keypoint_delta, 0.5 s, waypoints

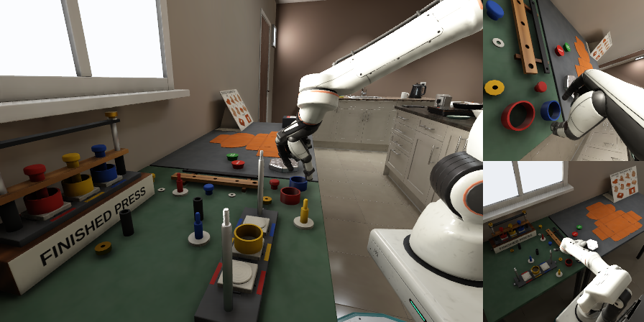R 184 275 705, 33 93 16, -43 0 90, 43, tips 22 22 177, 22 111 178, 9 61 105, -14 57 94, -30 55 84. Base. Camera 337, 0 33 95, 100 0 0

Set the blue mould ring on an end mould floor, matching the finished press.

R500532499503499496499500504t500500500i500501500m500500500r500500499l500501500
